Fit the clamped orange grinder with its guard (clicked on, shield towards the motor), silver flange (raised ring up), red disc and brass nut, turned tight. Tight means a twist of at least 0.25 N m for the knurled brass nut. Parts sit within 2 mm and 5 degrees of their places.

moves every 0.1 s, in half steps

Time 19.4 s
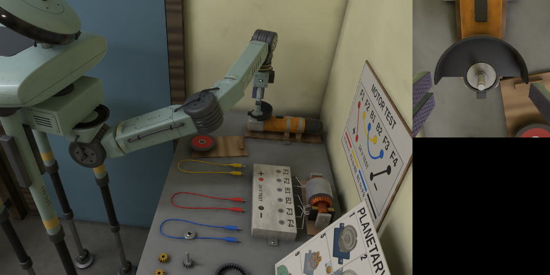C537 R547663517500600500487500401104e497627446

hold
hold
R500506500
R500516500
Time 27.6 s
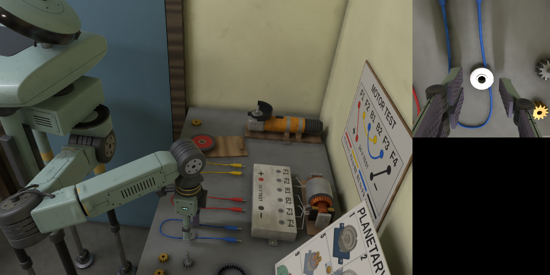C537 R488686393500600500483500402044e405640361

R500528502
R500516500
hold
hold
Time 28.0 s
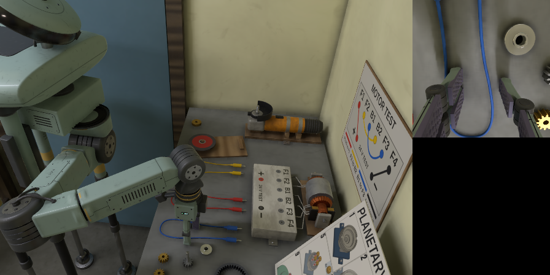C537 R488690393500600500483500401044e405642361

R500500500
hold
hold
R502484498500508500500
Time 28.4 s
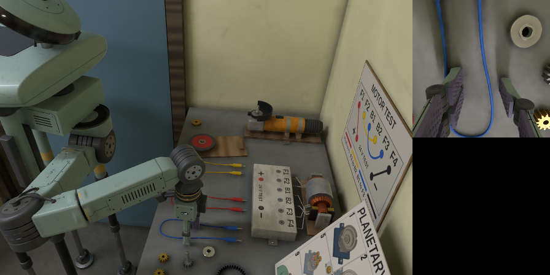C537 R488690393500600500483500401044e405642361

R507468495500522500500
R511460487500550500500
R516466483500576500500
R518472480500590500500
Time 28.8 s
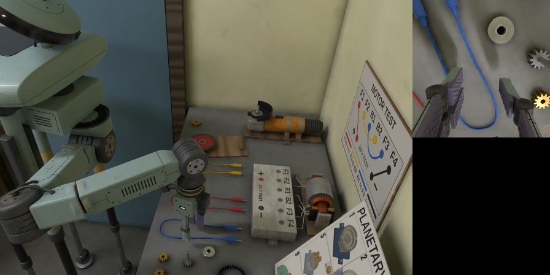C537 R490683391500600500451500413044e406635362

R520478480500594500500
R522484478500596500500e507452515
R524486476500596500500
R525490472498586500500e516482506
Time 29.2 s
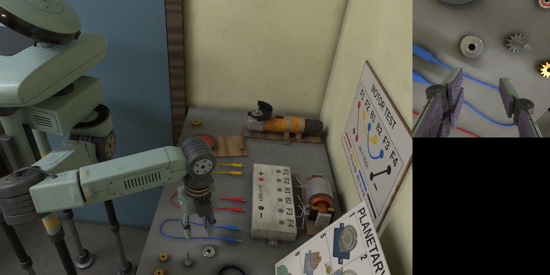C537 R495679386499600500406499466044e408626365

R527496471498570498500e520510496
R525506472500544498500e519516494
R520514480500518500500
R511512489
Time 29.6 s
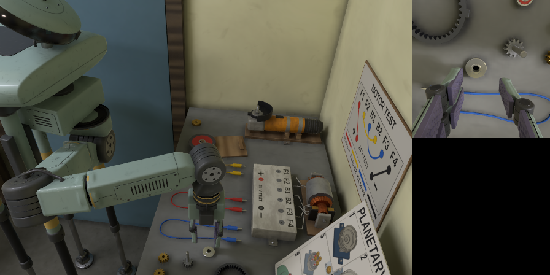C537 R500680381499600500400499500044e412628364

hold
hold
hold
hold
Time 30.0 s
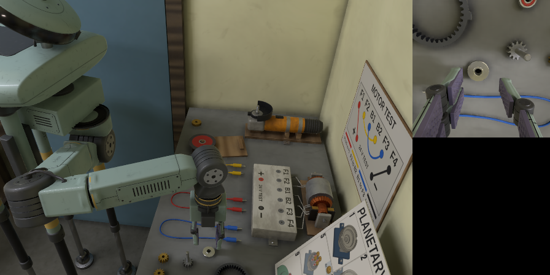C537 R500680380500600500400500500044e412628364

R502514496
R507528493
R507536495
R502536498
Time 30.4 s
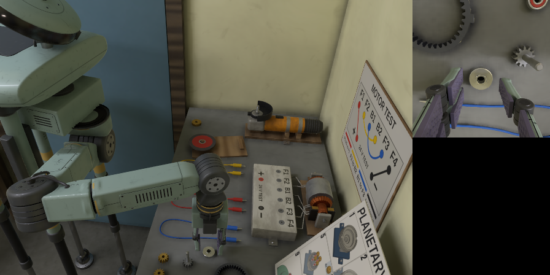C537 R502686379499600500400499500044e413630363

R500530500
R500520500
R500510500
hold
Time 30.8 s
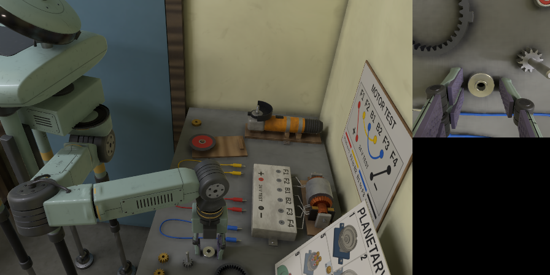C537 R501690379500600500400500500044e413632363

hold
hold
R500500500500500500475
hold
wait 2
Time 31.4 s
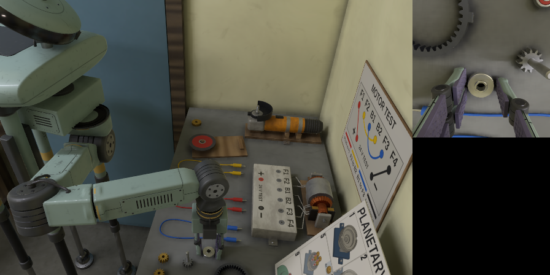C537 R501690379500600500400500500032e413632363

hold
hold
hold
hold
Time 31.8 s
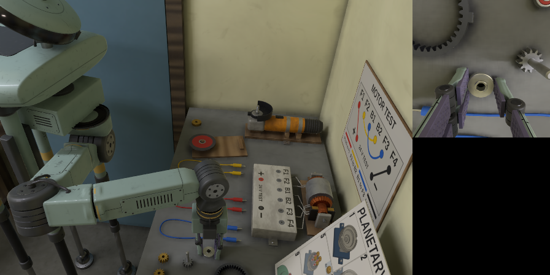C537 R501690379500600500400500500030e413632363

R500488502
R502464504
R506440519
R516428546
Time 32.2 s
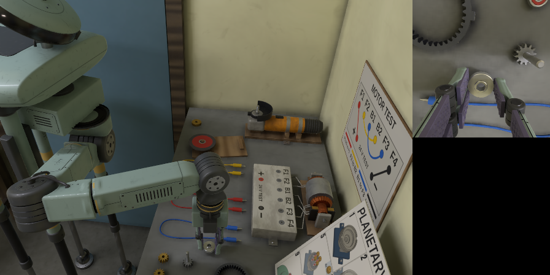C537 R502681382500600500400500500030e415627364

R525428573
R529440589
R534452600e565478516
R534462602e573496513
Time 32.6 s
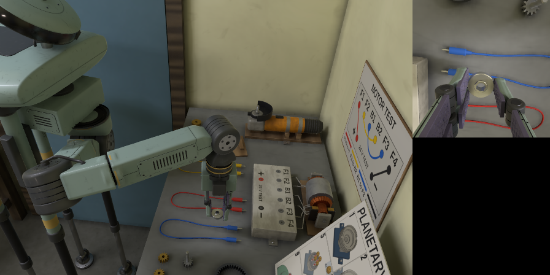C537 R508670399500600499400500500030e424621367

R536468602e574492519
R536472604e574482527
R536474606e584498526
R536478608e587500533
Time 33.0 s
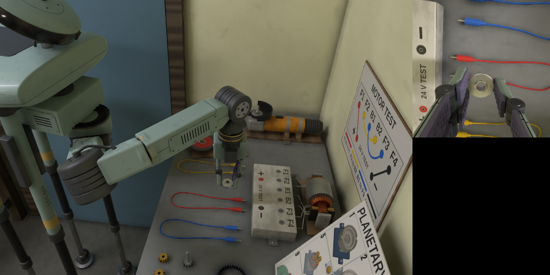C537 R515664421499600499400499500030e441620373

R536482608
R538482608
R538482608e585504551
R538486608e587510557
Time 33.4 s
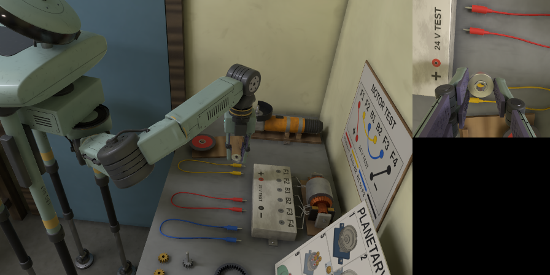C537 R523660444499600499400499500030e460618383

R536490606e576498564
R536488608
R535488610
R538492608
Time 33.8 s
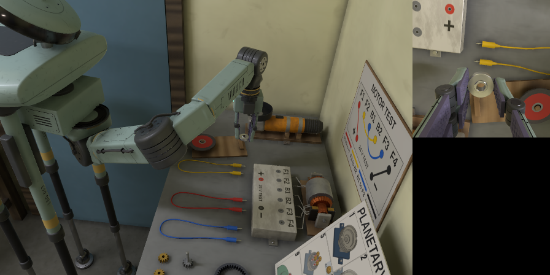C537 R531657467499600499400499500030e475616399

R538492608e562508586
R538494608e563522591
R538498608
R538498608
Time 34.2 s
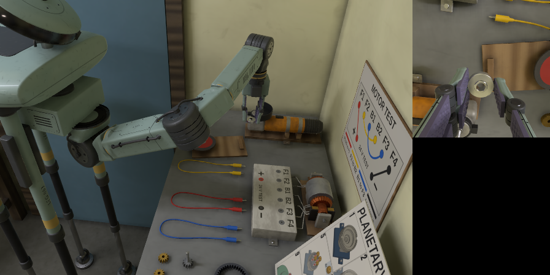C537 R539656490499600500400499500030e488618419

R538498608
R538502606
R531506592
R525510571
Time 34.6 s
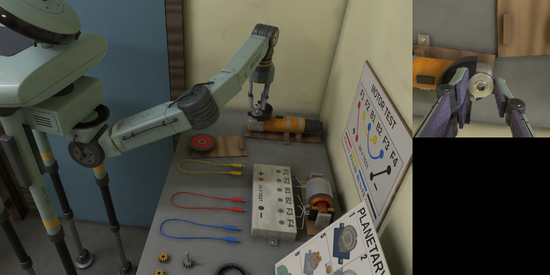C537 R546656512498600499400498500030e494620443

R516510542
R508506517
hold
hold
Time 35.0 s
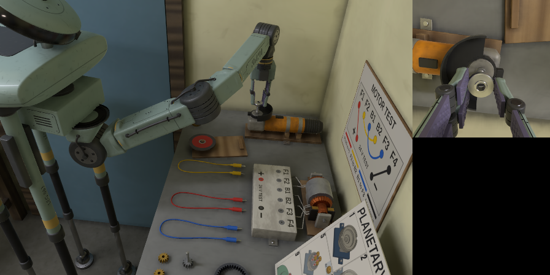C537 R548658518500600500400500500030e495621449

hold
R500506498
R500514498
R500520498
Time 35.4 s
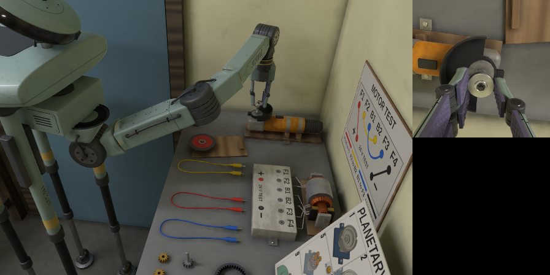C537 R548659517500600500400500500030e495622448

R500522500
R500524500
R500526500
R500522500
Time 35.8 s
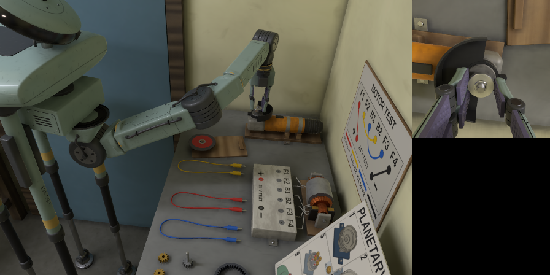C537 R548664517500600500400500500030e496624446

R500516500
R500508500
hold
hold
R500504500500500500514
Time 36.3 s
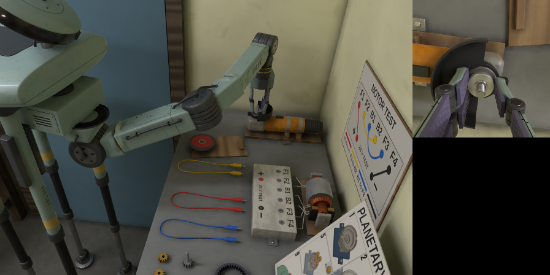C537 R548666517500600500400500500030e496625446

hold
hold
hold
hold
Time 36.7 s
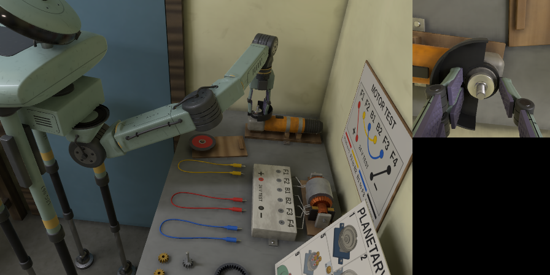C537 R548667517500600500400500500044e497625446

hold
R500486500
R500462500
R494444497500500500540
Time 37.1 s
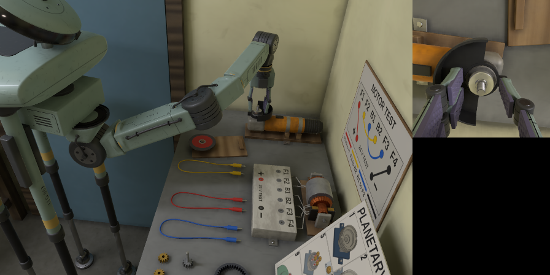C537 R548663517500600500400500500044e496623447

R484440494500498500540
R467456485500488500540
R442478472500474500540
R425498462500452500540
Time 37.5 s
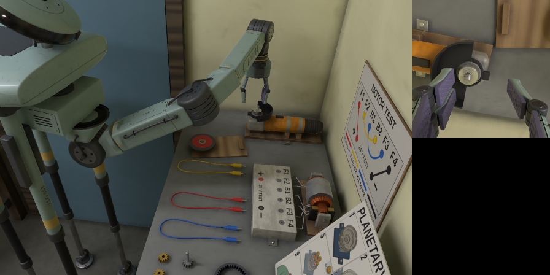C537 R541654514500600500400500490068e493618441

R418514460500430500540
R415526461500414502536
R421532464500408502500
R425534464500406502500
